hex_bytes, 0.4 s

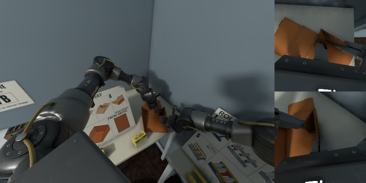R 203 579 434, 2 73 69, 100 1 -4, 2. L 162 563 490, 46 88 13, 26 0 -97, 0. Base. Head 38 38. Camera 606, 0 61 79, 100 0 0

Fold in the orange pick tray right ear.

800800800800800800FF483953377194D7394CFFFF800800800800800
